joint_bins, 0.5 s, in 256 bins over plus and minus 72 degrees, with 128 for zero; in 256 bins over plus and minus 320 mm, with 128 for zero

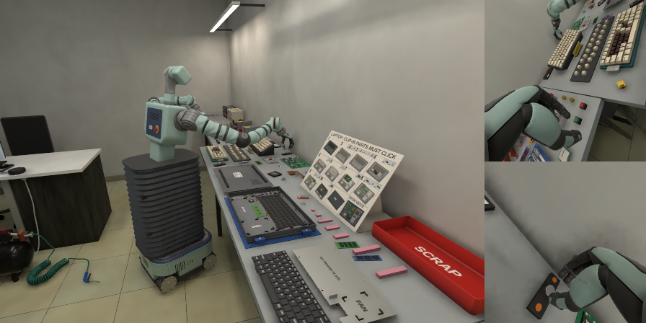R joints 56 47 -13 65 58 -86 53, 684 -425 47, 0 0 -100, 93 -36 0, 26, tips 12 20 105, 18 58 105, 3 58 105. L joints 55 94 -34 123 123 -64 7, 450 252 163, 0 0 -100, -58 82 0, 13, tips 12 -21 104, 13 -57 105, 5 -37 63. Torso joints 179. Base. Camera -623 -1553 534, 60 74 -32, 77 -64 -3

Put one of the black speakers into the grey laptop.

126 126 126 124 124 136 125 82 128 128 128 128 128 128 128 128 128 128 128 128 128 128 128 128 42 128 128 128 128 128 128 128 128 128 128 128 128 128
